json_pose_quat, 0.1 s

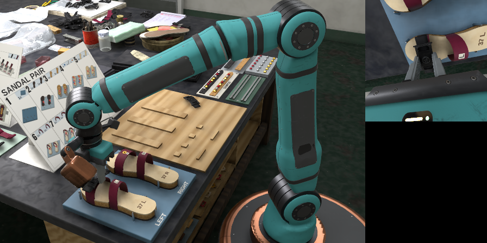R 557 375 97, 1 -1 -100, -100 1 -1, 27. Camera -10 988 805, 36 -75 -55, -90 -43 -1
{"arm": {"position": [0.557, 0.375, 0.097], "rotation": [0.000, -0.702, 0.712, -0.006], "gripper": 0.027}}

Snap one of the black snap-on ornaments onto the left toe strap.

{"arm": {"position": [0.557, 0.375, 0.091], "rotation": [-0.004, -0.702, 0.712, -0.003], "gripper": 0.042}}
